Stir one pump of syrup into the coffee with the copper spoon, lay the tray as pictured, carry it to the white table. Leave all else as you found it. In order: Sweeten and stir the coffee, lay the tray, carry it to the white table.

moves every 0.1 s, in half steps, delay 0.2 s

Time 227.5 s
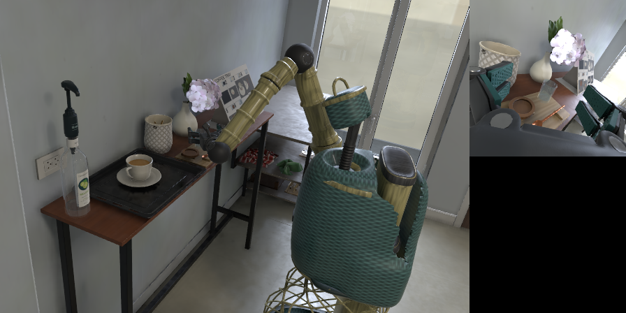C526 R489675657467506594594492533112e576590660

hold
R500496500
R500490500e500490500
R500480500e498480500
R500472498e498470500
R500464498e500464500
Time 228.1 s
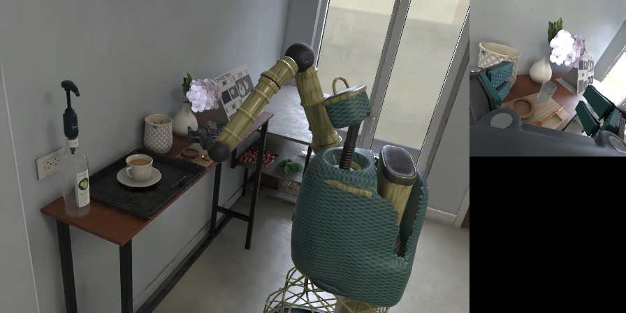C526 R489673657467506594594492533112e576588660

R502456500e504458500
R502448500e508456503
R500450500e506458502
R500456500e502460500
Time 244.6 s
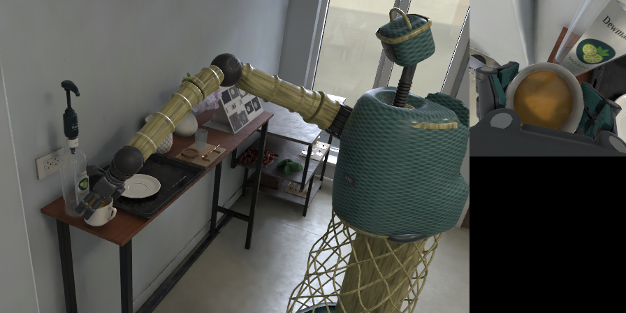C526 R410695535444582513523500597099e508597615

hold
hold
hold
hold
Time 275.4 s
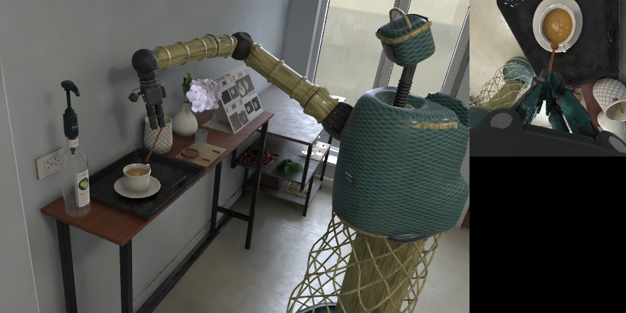C526 R444649605524597508457503590006e514590682

R479496484506504494500
R494498498
hold
hold
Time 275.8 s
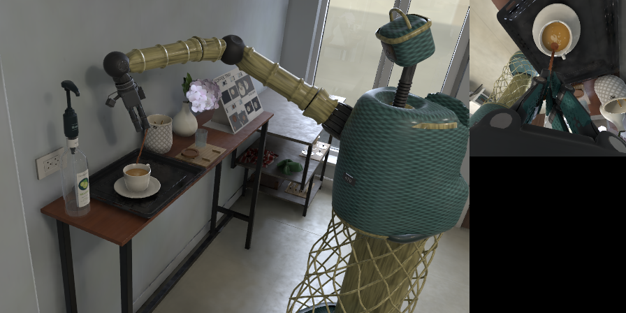C526 R436648598532594513463500593006e510591668

R500514498
R500534498
R500554500
R496564500500502500500
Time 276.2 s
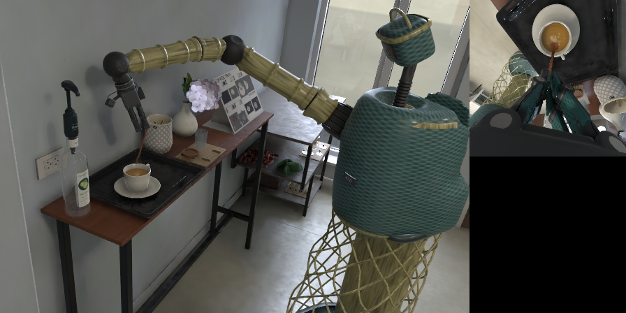C526 R436651598532594513463500593006e510592668

R486566499
R476562504
R482542523
R501522538
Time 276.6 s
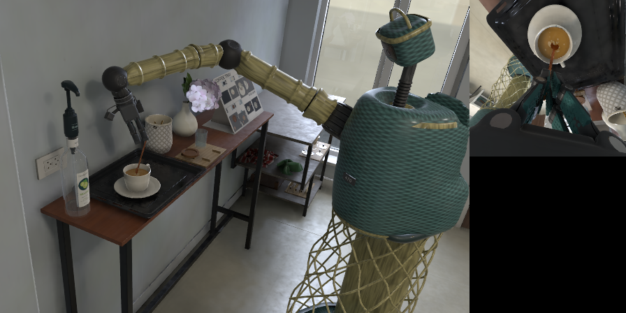C526 R434665598532594513464500593006e507598667

R528506530
R547498510
R550498482e508496525
R539498461
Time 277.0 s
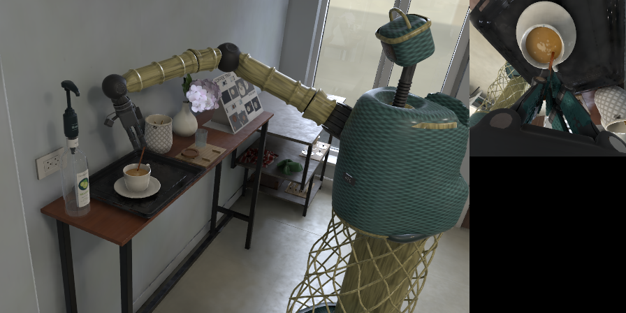C526 R437669604531594512464500593006e509599675

R518500449
R496498448
R473498456
R458500471
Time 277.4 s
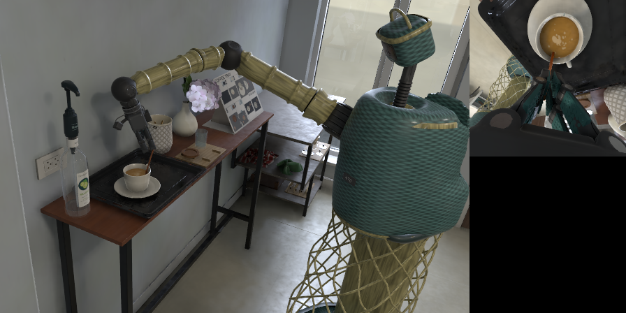C526 R442669596532594513464500593006e508598671

R450500494
R453500516
R465500537
R484498547
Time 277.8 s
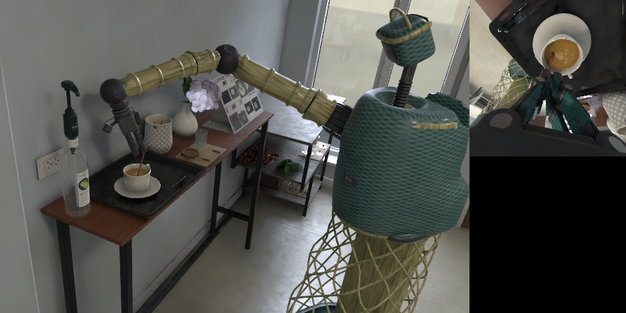C526 R431669593532594512464500593006e505601662

R508498549
R529496544
R544496526
R554498506
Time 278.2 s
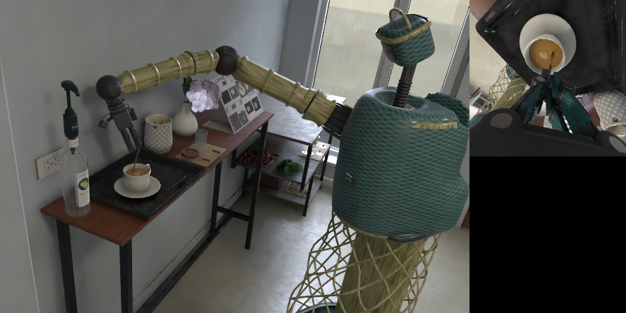C526 R431670602532594512464500593006e507601671

R550498482
R539498461
R516498449
R496498448
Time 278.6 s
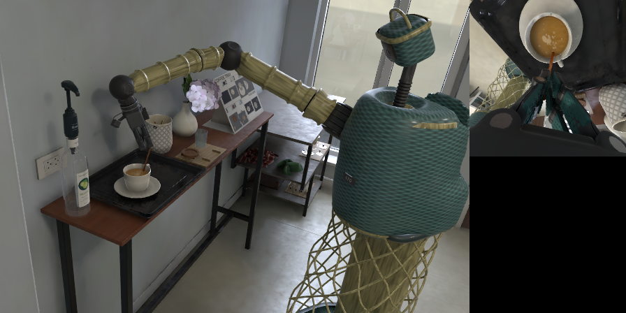C526 R441669602531594513464500593006e509598676

R475498456
R458500471
R450500494
R453500514
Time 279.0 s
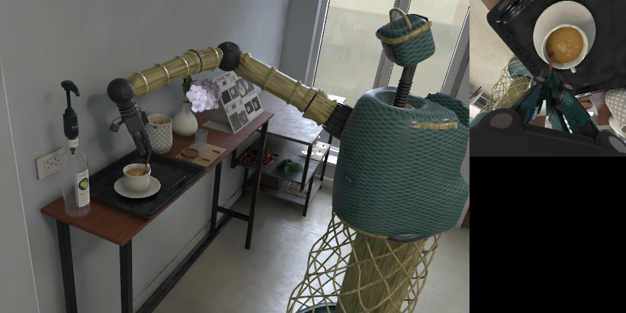C526 R437669591532594513464500593006e506599665

R465500535
R484498549
R508498551
R529498544
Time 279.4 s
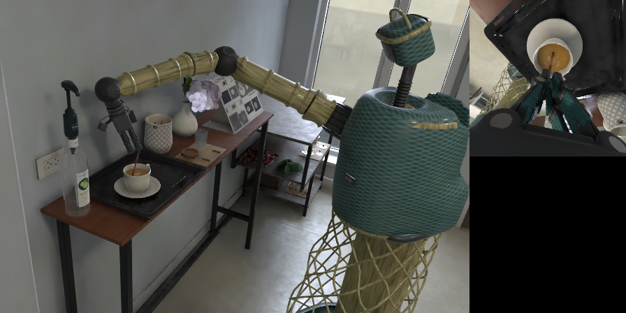C526 R429670596532594512464500593006e505601664

R544496524
R554496504
R550496482
R537498465
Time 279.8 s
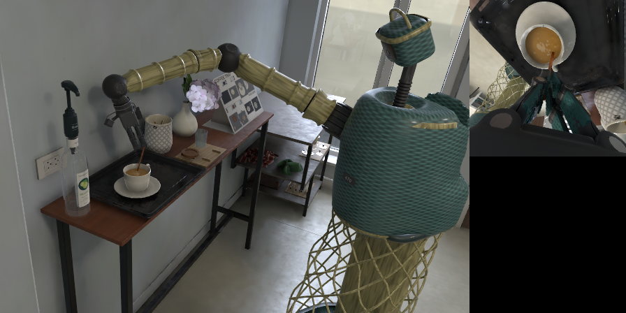C526 R436669604531594512464500593006e509599676

R518498451
R498500446
R474500454
R458500471
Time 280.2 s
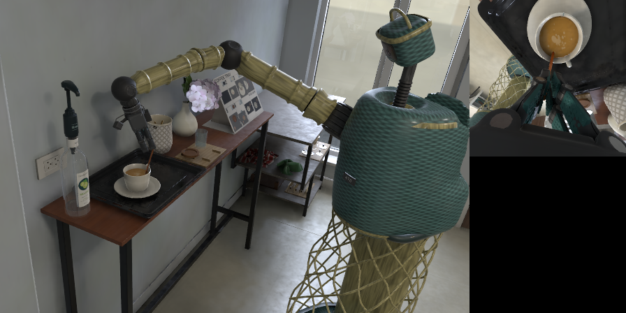C526 R441669595532594513464500593006e508598671

R450500494
R453500516
R465500537
R484498549
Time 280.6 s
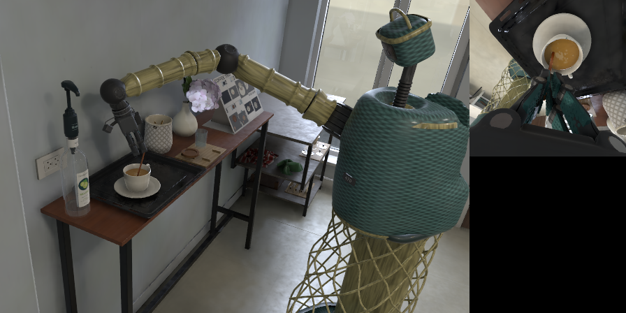C526 R433669592532594512464500593006e505601662

R508498549
R529496542
R544496526
R554496506
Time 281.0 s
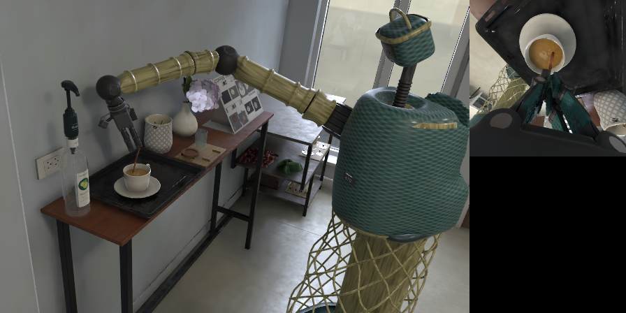C526 R431670602532594512464500593006e507600670

R550498482
R537498463
R516498451
R498500446
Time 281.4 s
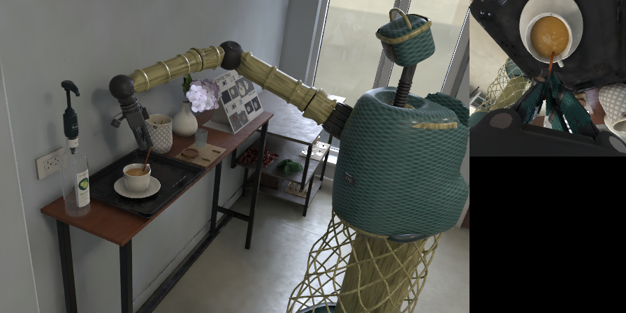C526 R441669602531594513464500593006e509598676

R475500456
R458500473
R460500501
R468500524
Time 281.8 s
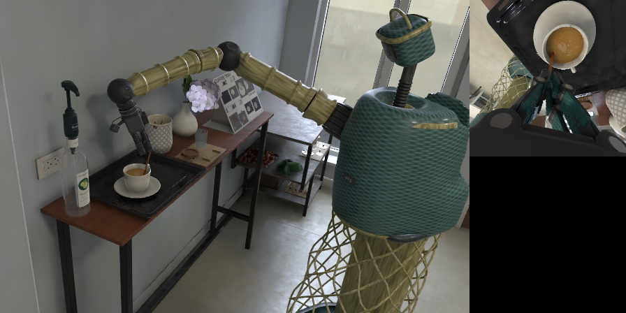C526 R438669592532594513464500593006e506599665

R484498525
hold
hold
hold
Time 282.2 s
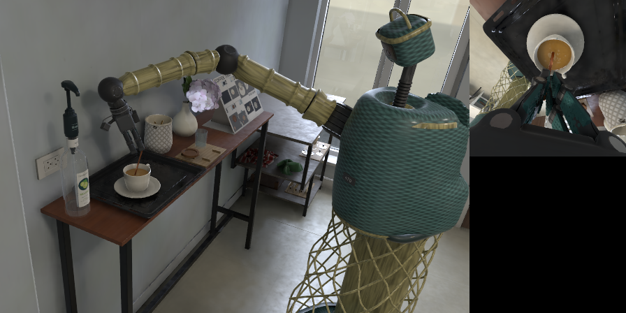C526 R432669595532594512464500593006e506600665

hold
hold
hold
hold
